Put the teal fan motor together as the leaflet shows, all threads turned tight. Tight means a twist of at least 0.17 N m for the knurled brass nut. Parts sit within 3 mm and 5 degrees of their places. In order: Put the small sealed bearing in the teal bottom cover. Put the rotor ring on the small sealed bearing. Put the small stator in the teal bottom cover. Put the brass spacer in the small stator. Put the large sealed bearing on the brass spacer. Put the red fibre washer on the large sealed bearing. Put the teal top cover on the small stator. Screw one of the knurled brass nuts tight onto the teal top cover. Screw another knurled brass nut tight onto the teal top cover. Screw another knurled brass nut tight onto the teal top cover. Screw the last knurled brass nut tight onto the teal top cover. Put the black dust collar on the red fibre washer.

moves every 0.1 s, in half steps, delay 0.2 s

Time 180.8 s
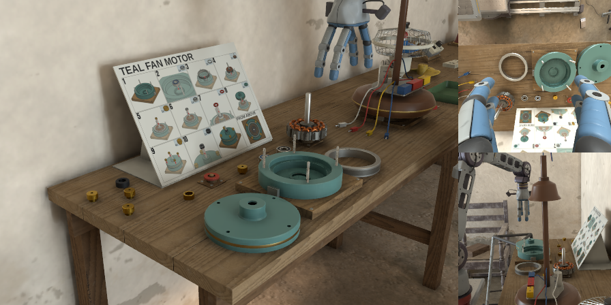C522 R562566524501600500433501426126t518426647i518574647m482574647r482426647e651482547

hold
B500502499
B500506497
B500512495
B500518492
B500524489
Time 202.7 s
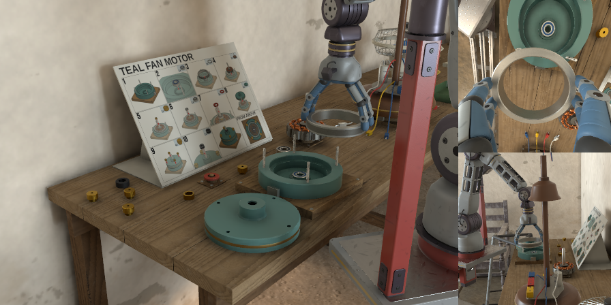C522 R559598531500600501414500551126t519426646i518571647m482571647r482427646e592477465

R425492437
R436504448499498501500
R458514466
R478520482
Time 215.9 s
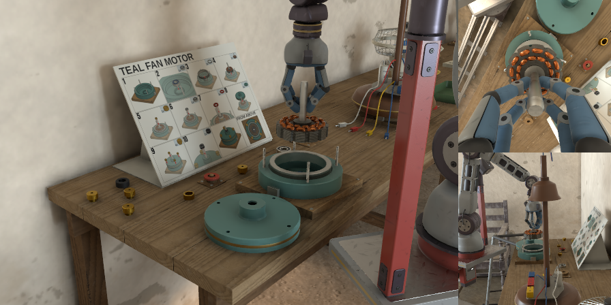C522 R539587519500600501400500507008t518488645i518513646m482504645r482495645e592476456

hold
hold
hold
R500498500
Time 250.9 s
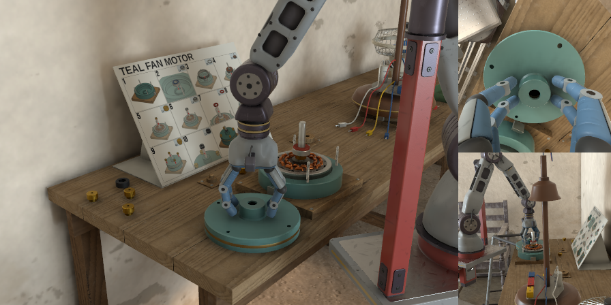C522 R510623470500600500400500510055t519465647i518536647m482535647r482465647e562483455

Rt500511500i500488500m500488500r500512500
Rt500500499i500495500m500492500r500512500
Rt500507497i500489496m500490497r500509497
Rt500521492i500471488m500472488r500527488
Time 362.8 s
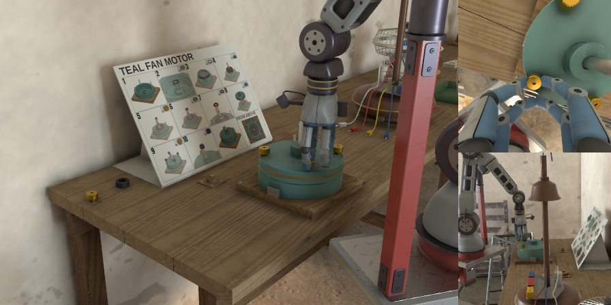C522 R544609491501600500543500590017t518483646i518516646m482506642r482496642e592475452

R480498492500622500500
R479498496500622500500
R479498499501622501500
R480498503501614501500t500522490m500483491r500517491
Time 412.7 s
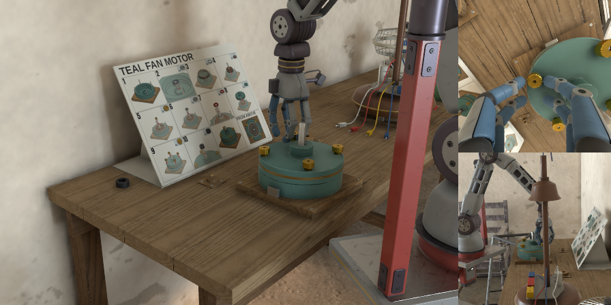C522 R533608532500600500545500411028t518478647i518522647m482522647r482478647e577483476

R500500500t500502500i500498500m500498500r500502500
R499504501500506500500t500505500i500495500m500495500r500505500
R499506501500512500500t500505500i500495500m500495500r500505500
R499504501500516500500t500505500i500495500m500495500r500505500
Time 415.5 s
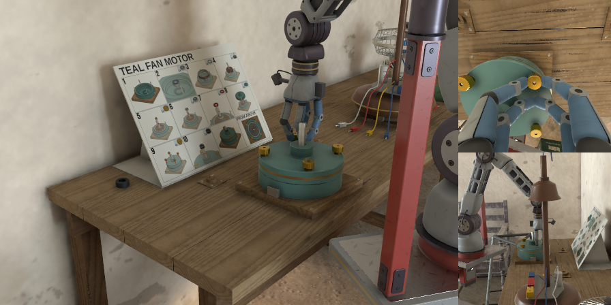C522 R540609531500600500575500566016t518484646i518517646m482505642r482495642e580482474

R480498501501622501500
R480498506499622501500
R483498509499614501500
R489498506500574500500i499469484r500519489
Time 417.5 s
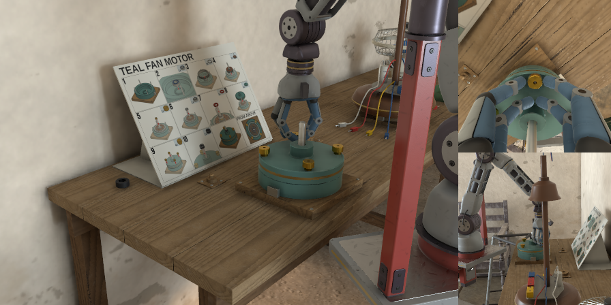C522 R538608530500600500597500525028t518478646i518522646m482510643r482490643e580482474

R513502512500380500500i500499500m500509502r500491502
R509502517500380500500m500506502r500494502
R505500518501380499500
R500498517501380499500m500502501r500498501
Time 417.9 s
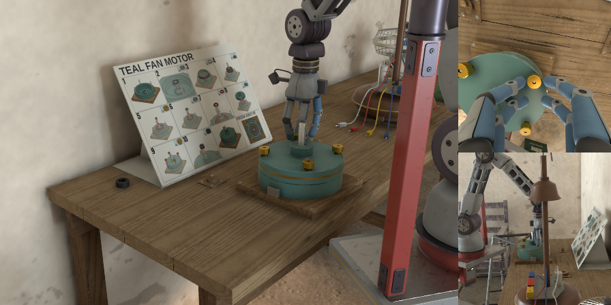C522 R542608533500600500532500595028t518478646i518522646m482520646r482480646e581482475

R496500519500380500500
R492502517500380500500
R491500516501380499500
R488498513501380499500
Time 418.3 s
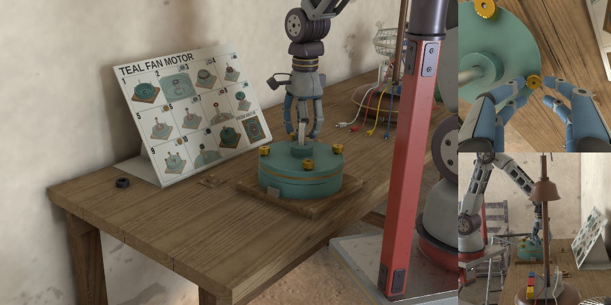C522 R541608537500600500448500585027t518478646i518522646m482522646r482478646e580483477

R483500509501380499500
R482502505500380500500
R482500502500380500500
R483500498501380499500
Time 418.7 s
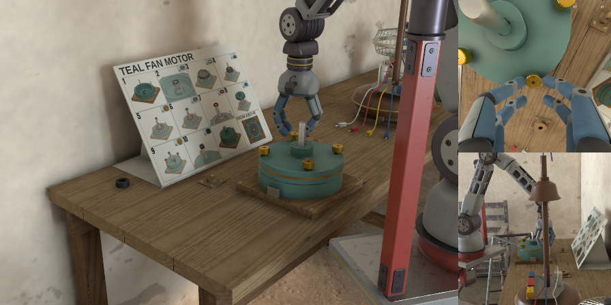C522 R538608539500600500403500525027t518478646i518522646m482522646r482478646e579484479

R483500492501380499500
R484500491501380499500
R487500488500380500500
R490500485500380500500
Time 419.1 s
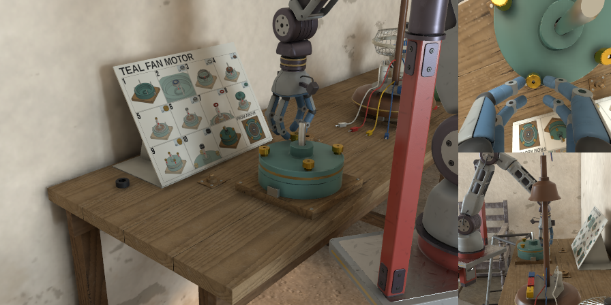C522 R535608538500600500419500441027t518478646i518522646m482522646r482478646e577484479

R494500483501380499500
R498500482501382499500
R502500480499382499500
R502500486500406500500
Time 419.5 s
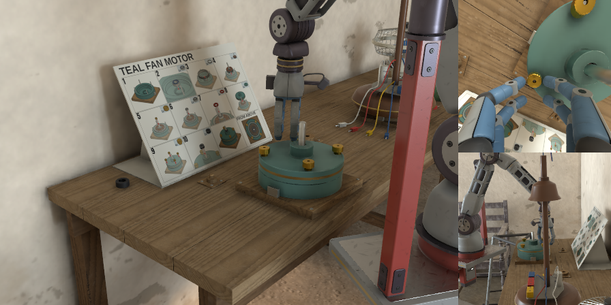C522 R533608534500600500493500400027t518478646i518522646m482522646r482478646e576484478

R503500494500452500500
R501500499
hold
hold
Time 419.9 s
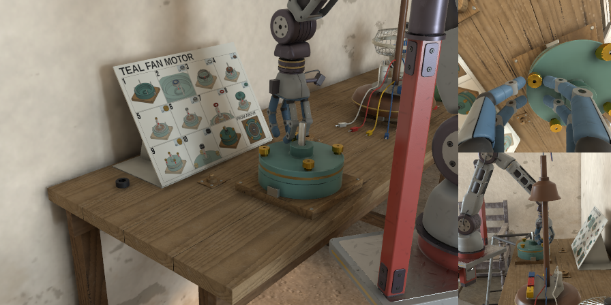C522 R533608532500600500545500411027t518478646i518522646m482522646r482478646e577483476

R500502500500506500500t500503500i500497500m500497500r500503500
R499504501500512500500t500505500i500496500m500495500r500505500
R499504501500516500500
R499502504500522500500t500499500i500501500m500495500r500505500
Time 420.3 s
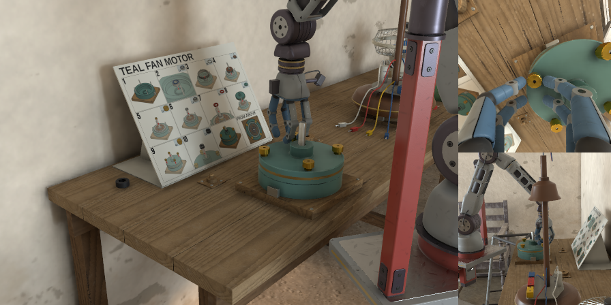C522 R533608532500600500543500410024t518480646i518521646m482520647r482480646e577483476

R497502509500558500500t500504498i500494498m500495498r500505498
R499502516500598500500t500513495i500482493m500484493r500516493
R502500518500618500500t500522491i500471487m500474486r500526486
R505500518499620501500t500522490i500470485m500475486r500525486
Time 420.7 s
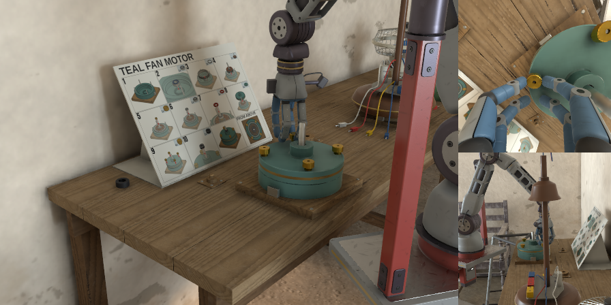C522 R533609534500600500501500400018t518482646i518517645m482511644r482489644e576484478

R509500517499622501500t500522490i500470485m500481490r500519490
R512500514500622500500t500516494i500478491m500489496r500511496
R514500511500622500500t501513495i500482493m500493497r500507497
R516500507500622500500t501510497i500487496m500497499r500503499
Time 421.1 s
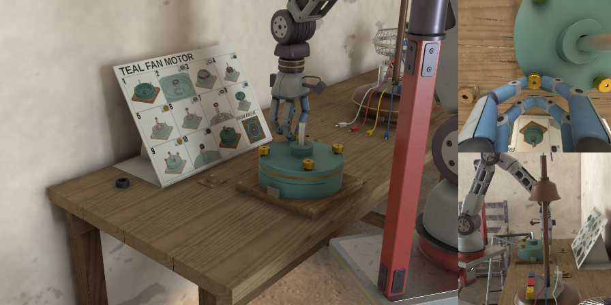C522 R534609537500600500431500428016t518484646i518516645m482505642r482495642e576485479

R517500502500622500500t501513495i500484494m500494497r500506497
R517500500500622500500t500516493i500481492m500490495r500510495
R517500494500622503500t500518492i500478490m500487493r500513493
R515500490500622503500t500520491i500475488m500485492r500515492
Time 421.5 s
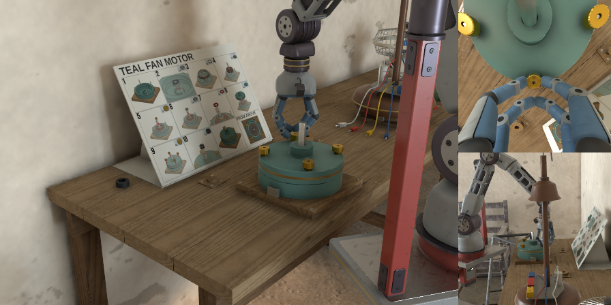C522 R538609539500600500400501508017t518482646i518516646m482506642r482494642e577484480

R512500487500622500500t500522489i500472486m500482490r500518490
R508500486500622500500t500523489i500471485m500481489r500519489
R505500483500622500500
R502500483500622503500
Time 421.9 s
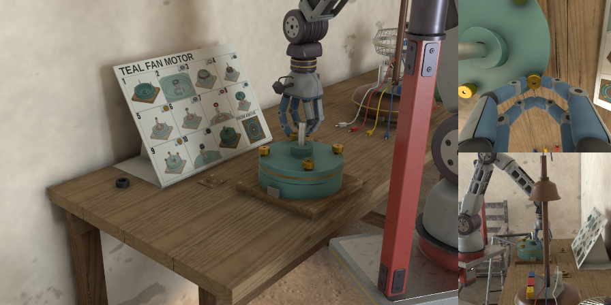C522 R541609537501600500444500583016t518483646i518516646m482505642r482495642e580483478

R497500483500622503500
R492500482501622501500
R488498483500622500500
R485498486499622501500
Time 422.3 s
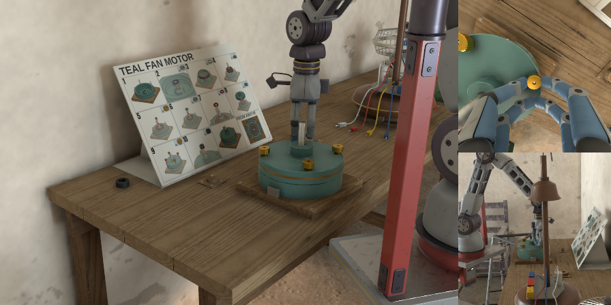C522 R542609533500600500529500596016t517483646i518516646m482505642r482495642e581482476

R483500489499622501500
R481500493501622501500
R480498498501622501500
R479498502500622500500
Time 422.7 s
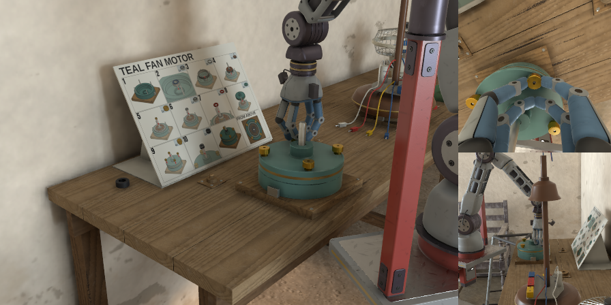C522 R539609530500600500596500527016t517484646i518516646m482505642r482495642e580482474

R479500505499622501500
R482500508500614500500
R489498506500572500500
R496498504500528500500
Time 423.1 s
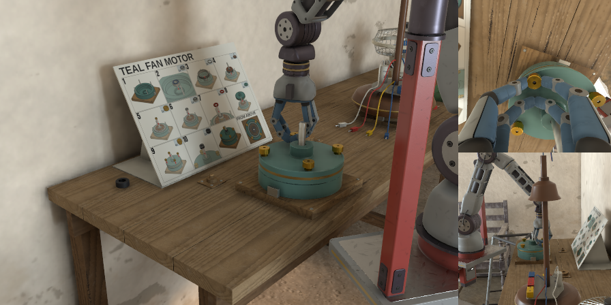C522 R535609530500600500588500452016t518484646i518516646m482505642r482495642e578482475

Rt501519491i499474487m500485492r500515492
Rt501513495i499483493m500493497r500507497
R500500500501498501500t501510497i499486495m500494498r500505498
R500500500501492501500t500503499i500495499m500498499r500502499
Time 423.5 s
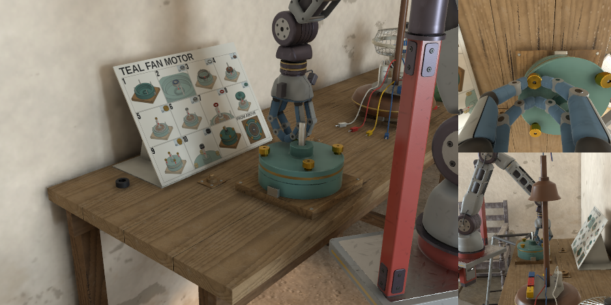C522 R534609531500600499575499434017t518484646i518517646m482506642r482495642e577483476

R501500499500484500500t499500500i500499500m500500499r500501500
R504500498500474500500t499499499i500500499m500500499r500500499
R506500497500462500500i500500499m500500499
R510498495501430499500t500499500m500500499r500499500
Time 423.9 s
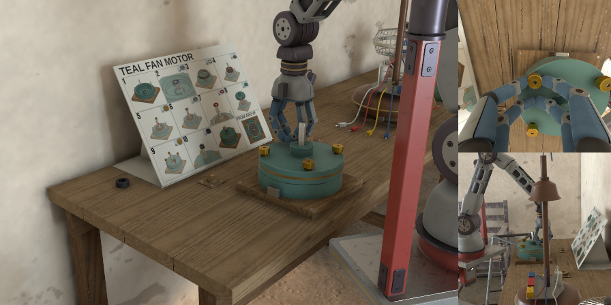C522 R535609530500600500580500440020t518482646i518519646m482507643r482493643e578483475

R515498495501398499500t500497500i500501500m500502500r500498500
R518496498500384500500t500496500i500502500m500503500r500497500
R517496502500382500500t500498500
R517498505501380499500i500501500m500508502r500492502
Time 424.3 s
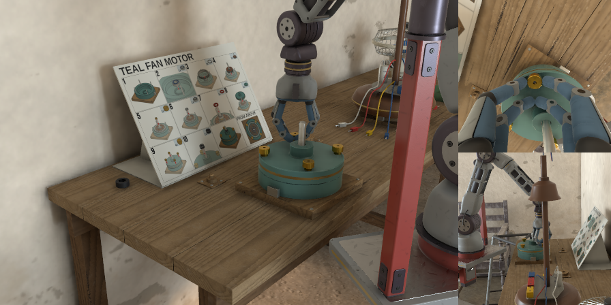C522 R537608530500600500600500493024t518480646i518520646m482508642r482492642e579482474

R516500509501380499500t501500500m500509503r500490503
R513500512500380497500m500509503r500490503
R510500515499380499500m500506502
R508500515500380500500t500500501m500504502r500496502
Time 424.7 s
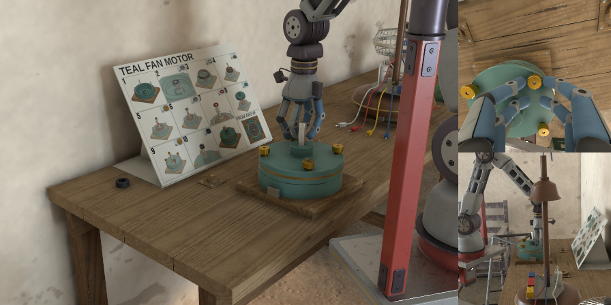C522 R540608531500600500569500572027t518478646i518522646m482516644r482484645e581482474

R503500517500380500500r500498501
R499500518501380499500
R495500520501380499500m500501500
R491500516500380500500
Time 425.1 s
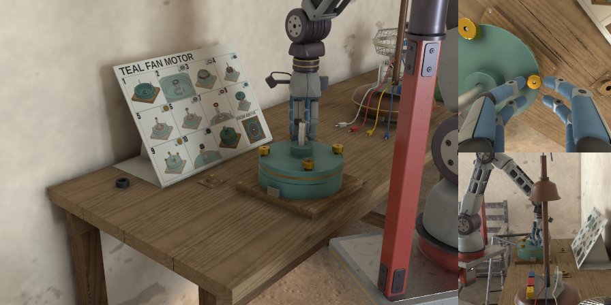C522 R542608535500600500489500599027t518478647i518522646m482521647r482479647e581482476

R488500513500380500500
R486500512500380500500
R485500508501380499500
R482502505501380499500
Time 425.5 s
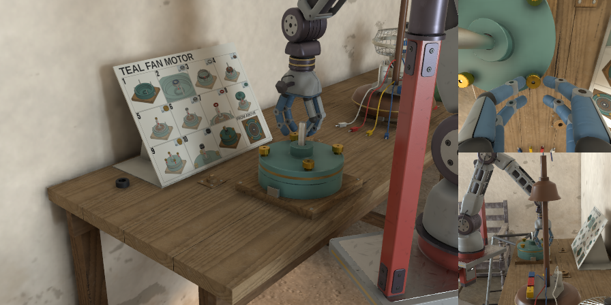C522 R539608538500600500411500545027t518478647i518522646m482522647r482478646e579484479

R482500499500380500500
R481500493500380500500
R483498492501380499500
R486500489501380499500
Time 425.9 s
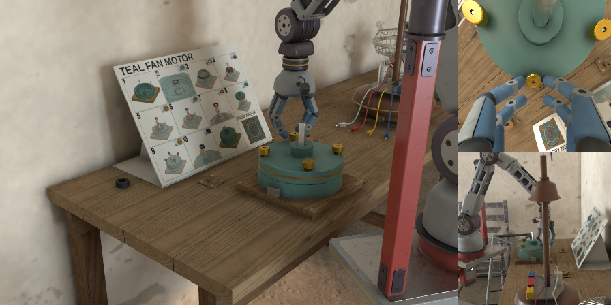C522 R536608538500600500404500471027t518478647i518522646m482522647r482478647e577484479

R488500486500380500500
R491500483500380500500
R495500482500382500500
R501500482501382499500
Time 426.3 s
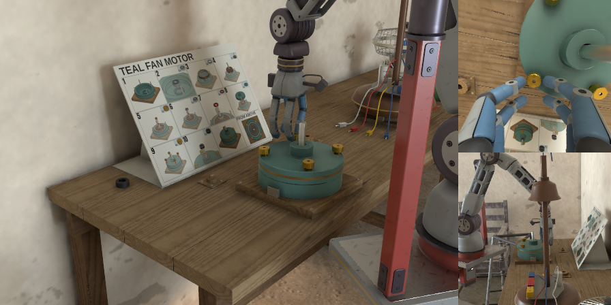C522 R533608535500600500472500404027t518478647i518522646m482522647r482478647e576484478

R505500483501388499500
R504500490500428500500
R501500496500472500500
hold
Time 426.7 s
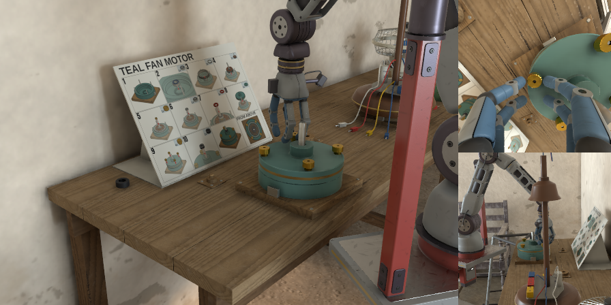C522 R533608532500600500543500410027t518478647i518522646m482522647r482478647e577483476

hold
R499504501500508500500t500503499m500498500r500502500
R499506501500514500500t500506499i500496500m500495500r500505500
R497504503500516500500t500509500i500492501m500492500r500508500
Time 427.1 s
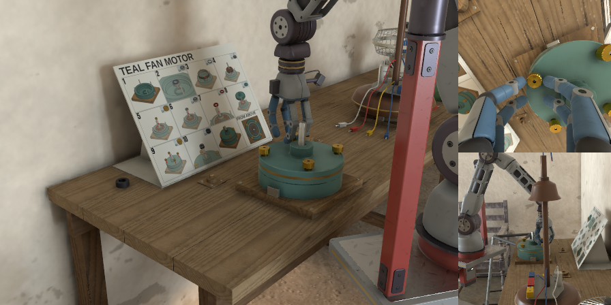C522 R533608532500600500544500410027t518479647i518522646m482522647r482479646e577483476

R499502504500522500500t500499500i500490500m500490500r500505500
R499502507499556501500t500498500i500501500m500495500r500505500
R499502513499592501500t500501499i500498499r500502500
R499500518500612500500t500516495i500480492m500485493r500517493
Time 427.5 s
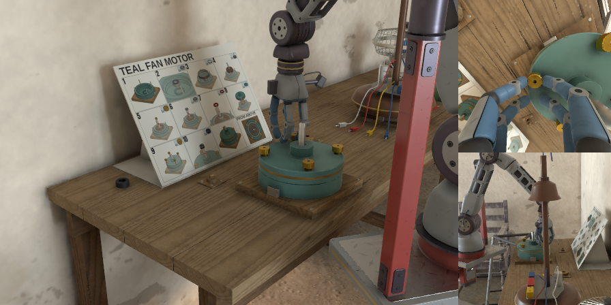C522 R533609533500600500530500405021t518481647i518518648m482514647r482485647e576484477

R503500520500616500500t500528487i500464481m500469481r500532481
R509500517499616501500t500535480i500455469m500462471r500539471
R512500514499616501500t500531483i500458473m500470479r500530479
R513498510500618500500t500525488i500465481m500478487r500522487
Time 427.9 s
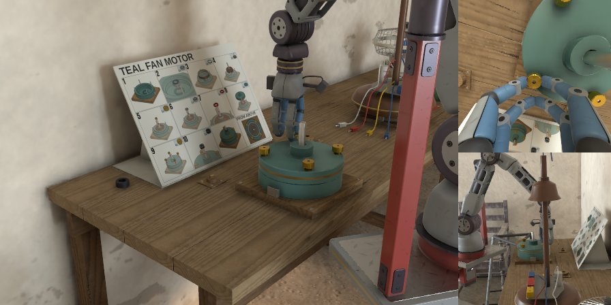C522 R533609536500600500452500412016t518484646i518516646m482505643r482495643e576484479

R516498507500618500500t501523489i500468483m500481489r500519489
R516498504499616501500t501526487i500465480m500477486r500523486
R517498500499616501500t501529484i500461476m500473482r500527482
R515498495500618500500t500532482i500458472m500469478r500530478
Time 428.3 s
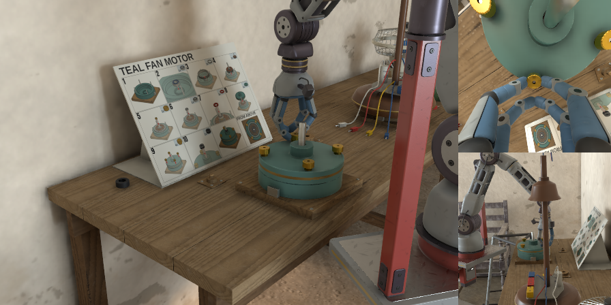C522 R536609539500600500402500479016t518483646i518516646m482505643r482495643e577485480

R514498491500618500500t500533481i500456471m500468477r500532477
R511498488499618501500
R510498487500616503500
R507498484501616501500
